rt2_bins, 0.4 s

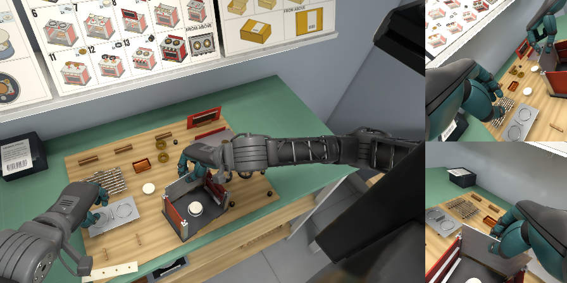R 438 24 151, 4 31 -95, 98 16 9, 0, tips 16 39 124, 24 55 125, 7 53 125, -10 41 61. L 435 251 211, 20 -17 -96, -74 62 -26, 15, tips 15 -32 124, 24 -62 125, 7 -62 125, -10 -40 66. Base. Camera 113 222 798, 48 -39 -79, -55 -83 9

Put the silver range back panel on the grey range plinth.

0 128 128 102 128 128 126 253 128 128 128 128 128 128 128 128 128 128 128 128 128 128 128 128 128 128 214 128 128 128 128 128 128 128 128 128 128 128 128 128 128 128
